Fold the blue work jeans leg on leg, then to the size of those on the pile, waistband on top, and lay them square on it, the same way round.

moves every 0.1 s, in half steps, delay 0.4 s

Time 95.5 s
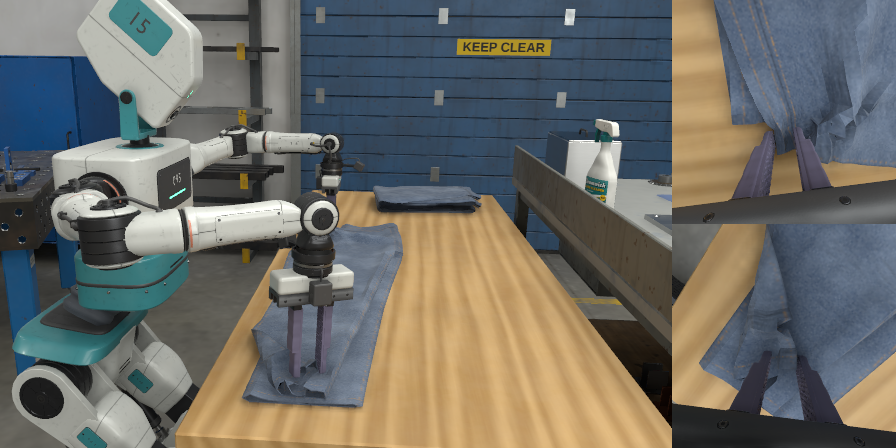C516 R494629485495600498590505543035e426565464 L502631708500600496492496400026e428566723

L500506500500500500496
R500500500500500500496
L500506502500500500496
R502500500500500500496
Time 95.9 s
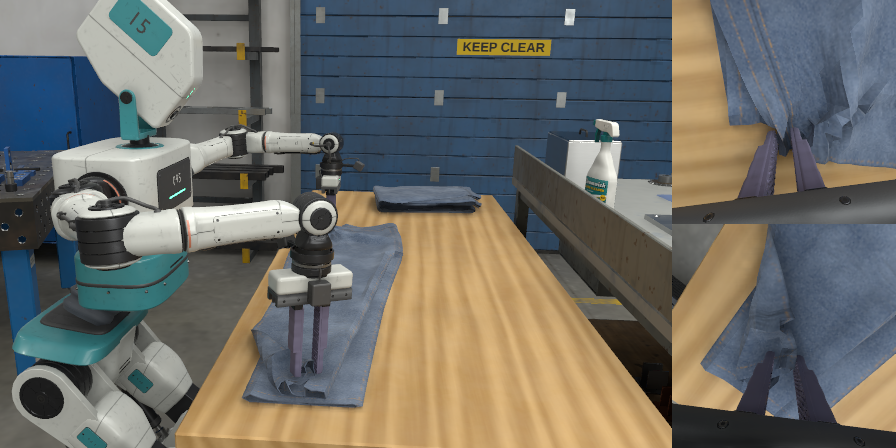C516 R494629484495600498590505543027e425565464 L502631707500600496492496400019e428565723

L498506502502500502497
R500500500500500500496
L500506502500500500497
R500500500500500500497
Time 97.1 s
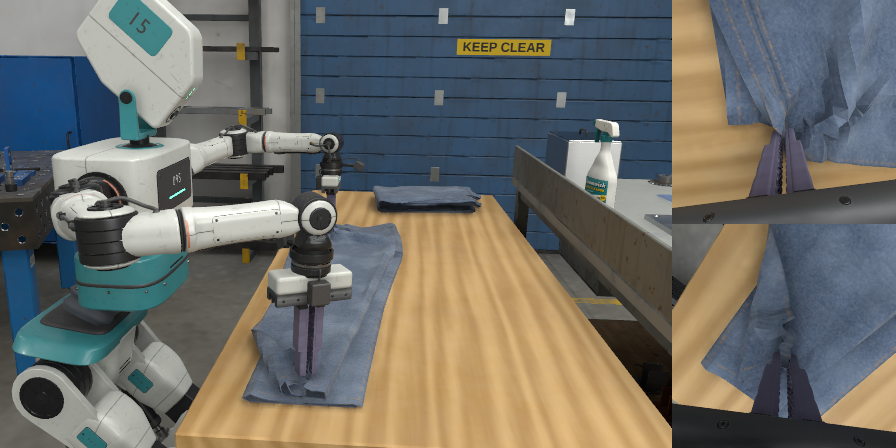C516 R494628484496600498590504543009e425565463 L502630707500600496492496400006e428565722

R493474493507498489500 L511476505490500501500
R491474493507498489500 L513476507490500499500
R491474491507498487500 L513478507490500499500
R491474489507496487500 L513480507490500501500
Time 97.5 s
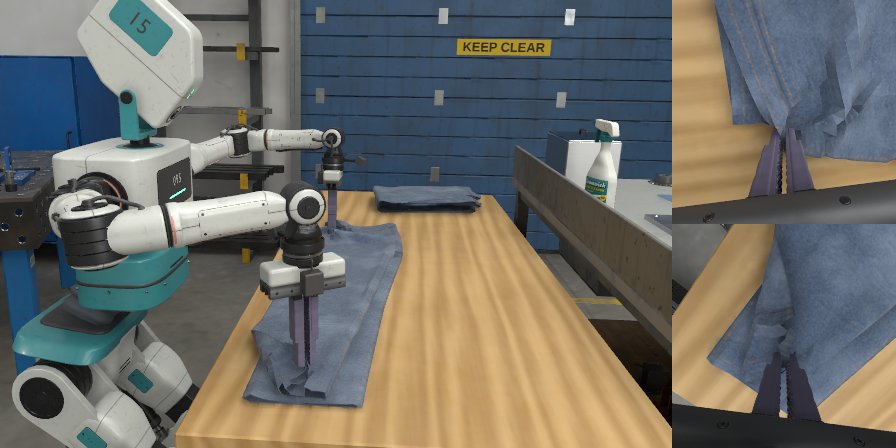C516 R493623483503600501589497545008e420564461 L503626707499600492492492401006e429565722

R489476489507496487500 L515482509490500501500
R487478489509496485500 L517482508490500501500
R485480487509496487500 L519484508490500501500
R485482487507494487500 L519484508490500501500
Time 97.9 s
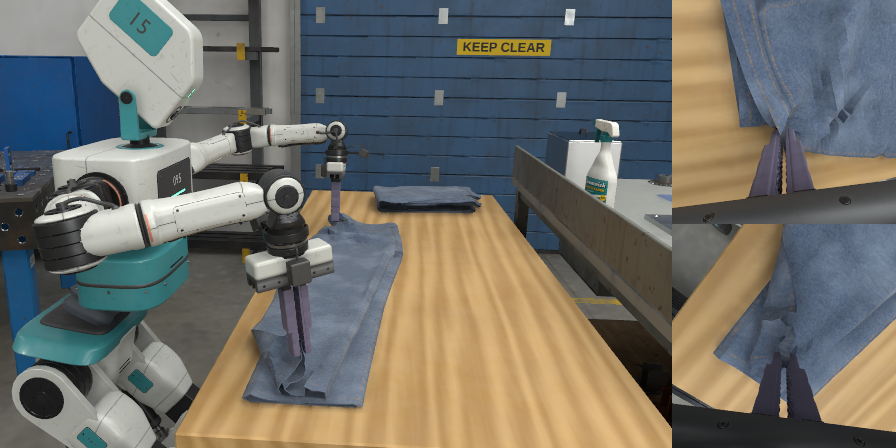C516 R491617482511599506588487546008e413564458 L506621709499599484492484402006e431562721

R487482487507494487500 L521486510490500501500
R485484487507496487500 L519488510490500501500
R485486487507496489500 L519490508492500499500
R485488489507494489500 L519490508494500499500
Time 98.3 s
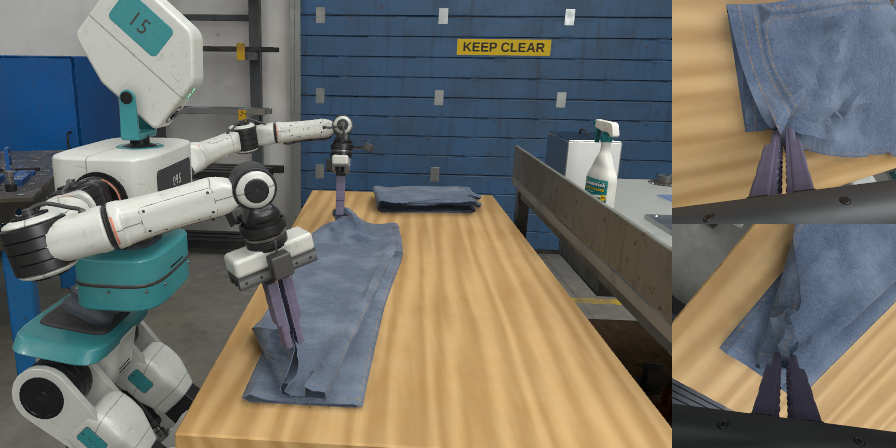C516 R488612479521597512585476547008e403566455 L509617710498597476492476403006e436561718

R485490489507496491500 L519492508494498501500
R487494489505496491500 L519494508494498501500
R489494491505496493500 L515496507494500501500
R491496493504498496500 L511496507496500500500
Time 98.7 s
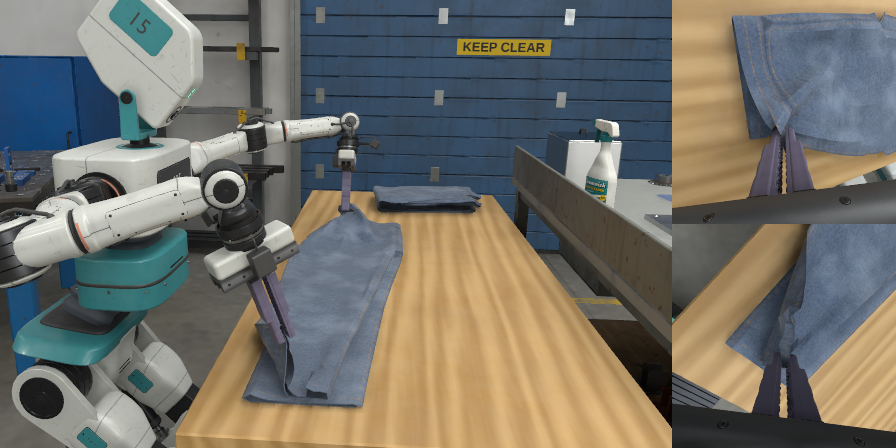C516 R485609476530594518580465549008e394568454 L513615712497595469492469405006e443560714

R496498496502498498500
L502500502
hold
hold
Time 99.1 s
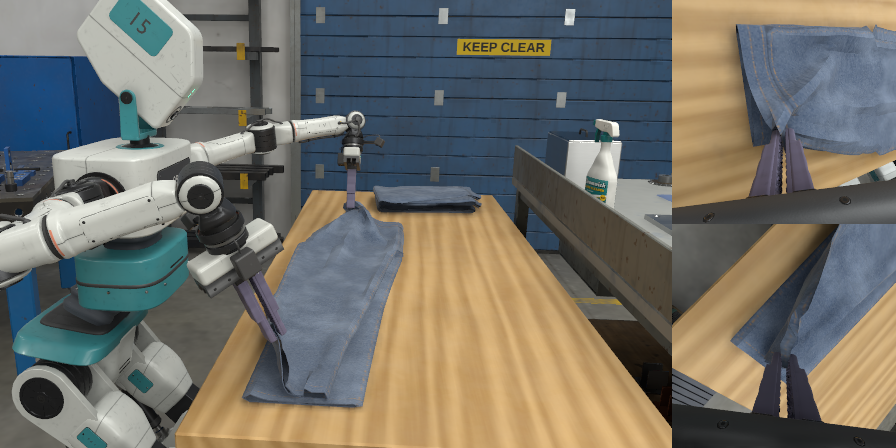C516 R482607474535591523576458550008e387570453 L517613714497593464493464407006e451560707

hold
hold
hold
R500500500500500498500
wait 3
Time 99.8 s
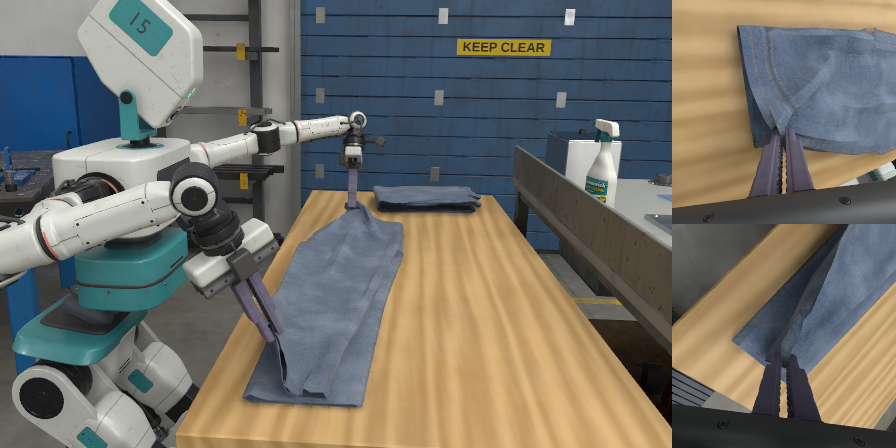C516 R482607474536590524575457550008e386570453 L518613714497593463493463407006e453560705

R504490500 L500502502
R510478501500502502500 L500504502498500500500
R519472504498502502500 L500508502
R522470504 L500510500
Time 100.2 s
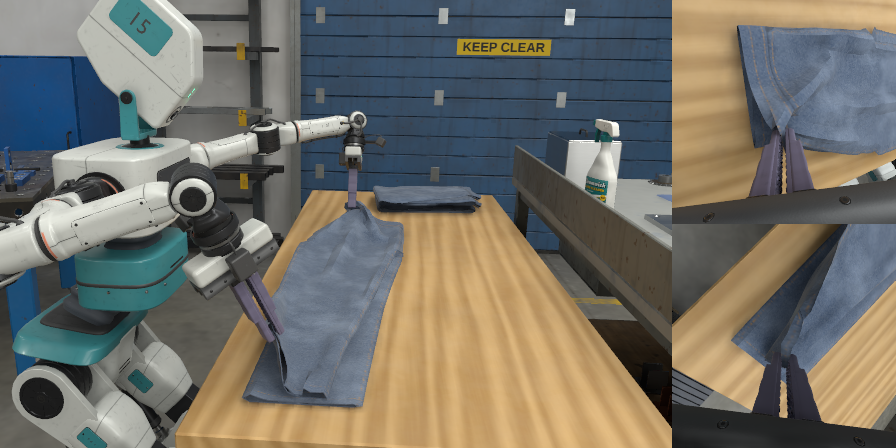C516 R482607474537590524574456550008e386570453 L518613714497593463493463407006e453560705

R524466504498502502500 L498510500498500498500
R528464503498502504500 L498508502
R532464503496502504500 L498510502498500500500
R536466502496504504500 L498512500498500500500
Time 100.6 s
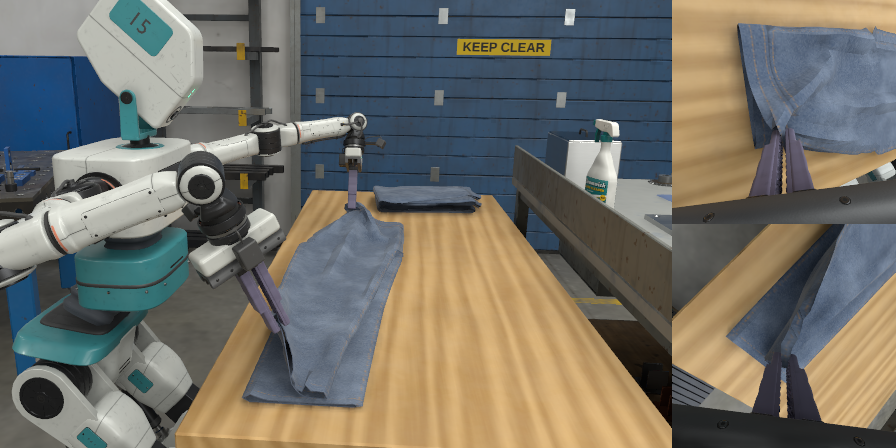C516 R485602474536590523575457550008e390569453 L518614714497593462493462408006e454560704

R540472502496504504500e556468515 L498512500
R544476502495504507500e558468518 L498514502498498500500
R548480499494506505500 L496514502
R546486499495506507500 L496514502498500500500
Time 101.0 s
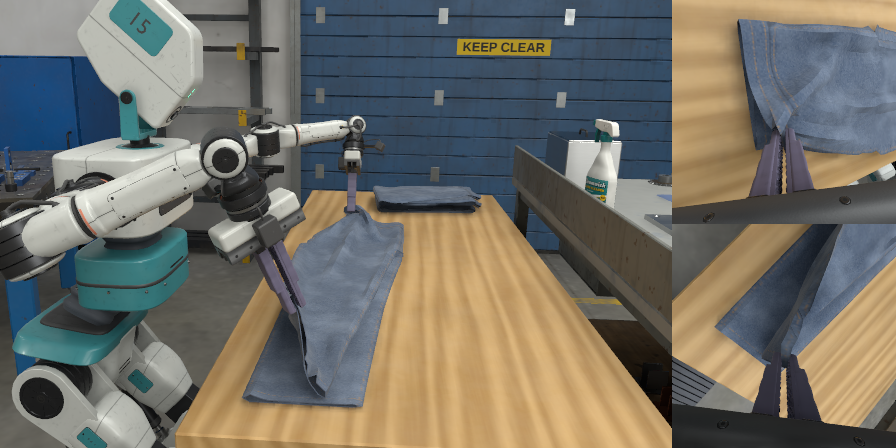C516 R491595475533592521577460549008e399565454 L517617714497592461493461408006e453562706

R544488500497506506500 L496512500
R546490499496506504500 L496512500498500500500
R542492498494506505500 L496512502
R540492498494506505500 L496512502
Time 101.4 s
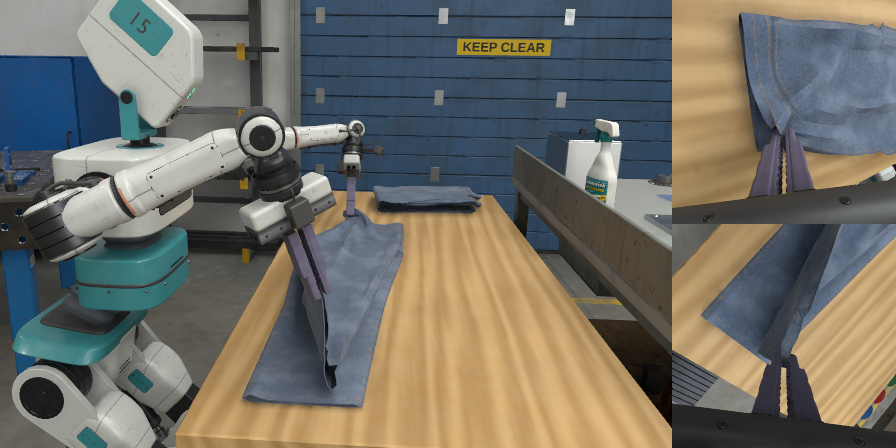C516 R501590475530594518581465547008e412559458 L516620715497592460493460409006e452563707

R536494498496506504500 L496510502498500500500
R532496497496504504500 L496508500
R528498497496504504500 L498508500
R524500498496504504500 L498508502
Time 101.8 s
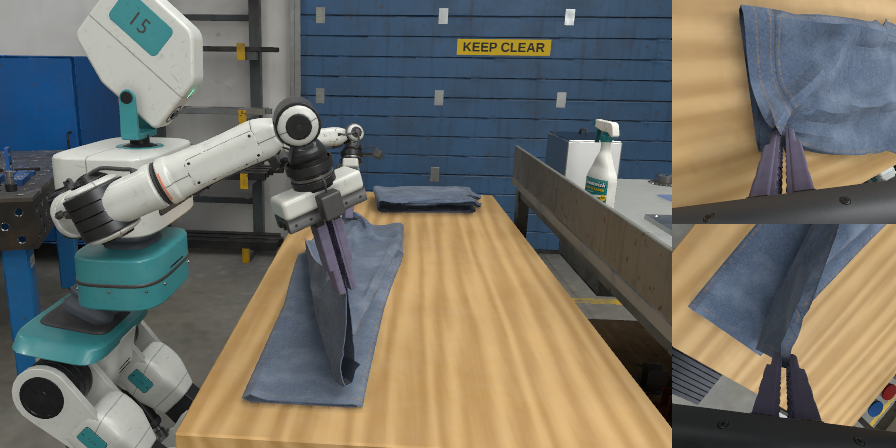C516 R510588475526596514584471545008e423555464 L516622715497591459493459409006e451565708

R514500499
hold
hold
hold
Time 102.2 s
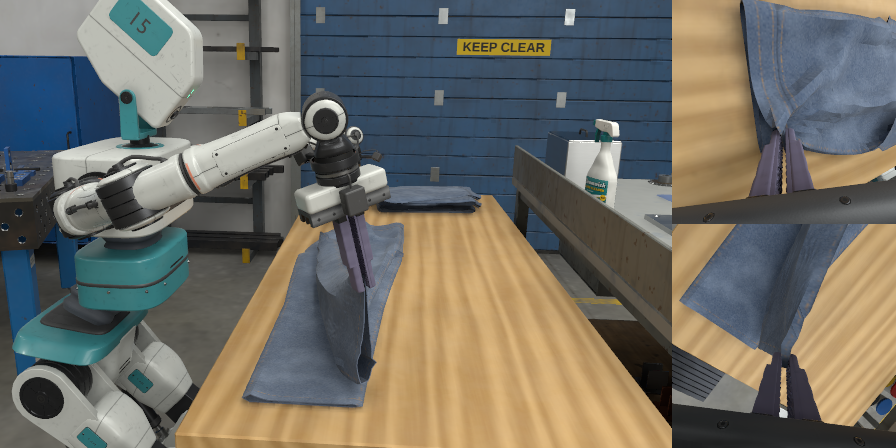C516 R517587475522597511587475542008e432552471 L515624715497591458493458409006e451566709

L500500500
hold
hold
hold
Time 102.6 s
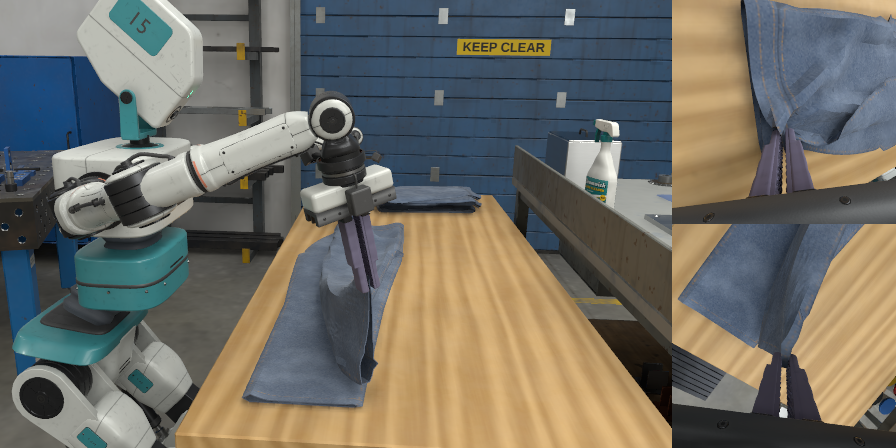C516 R518587475522597510587476542008e434551473 L515625715497591458493458410006e451566709

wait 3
R498508498502500498500 L500498500
R494516499502498496500 L500494500
R492520497502498496500 L500492500
R490522497504496496500 L500492500502500500500
R485526495503496494500 L500492500
R481524496503496492500 L498488500
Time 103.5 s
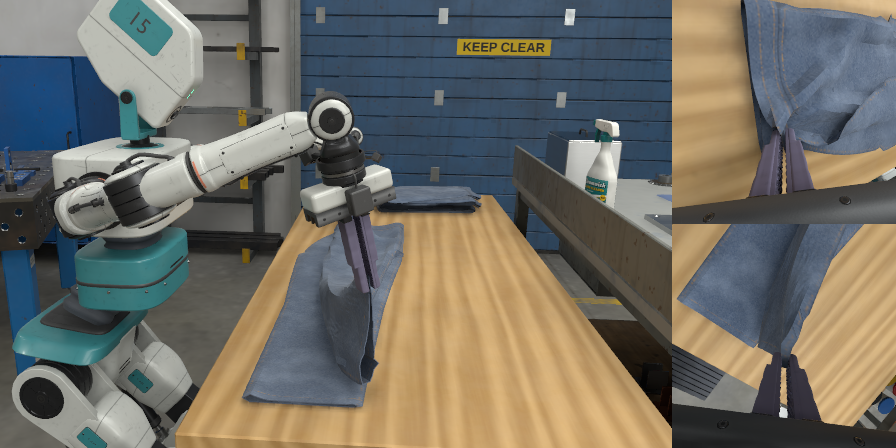C516 R518588475522597510587475542008e434552472 L515625715497591458493458410006e450566709

R478520496503496492500 L498488500502500500500
R472520499505496493500 L500488500
R466516499505496493500 L500488500502500500500
R462514498505496493500 L498486498
